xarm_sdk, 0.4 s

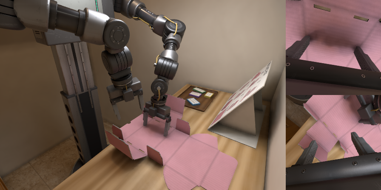R 492 -55 172, -2 18 -98, 38 91 16, 84. L 497 81 17, 1 -17 -99, 100 7 0, 110. Base. Camera 887 -366 488, -65 62 -45, 70 71 -3
right.set_servo_cartesian([491.9, -55.2, 172.3, 170.8, -4.9, 158.2])
right.set_gripper_position(645)
left.set_servo_cartesian([497.0, 80.5, 17.2, -179.9, 9.9, 94.2])
left.set_gripper_position(850)
base.move(0.0, 0.0, 0.0)

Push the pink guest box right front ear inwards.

right.set_servo_cartesian([453.4, -62.7, 154.7, 179.8, -5.6, 128.3])
right.set_gripper_position(777)
left.set_servo_cartesian([500.5, 43.0, 31.3, -179.8, 12.3, 94.3])
left.set_gripper_position(665)
base.move(0.1, 0.0, 0.0)
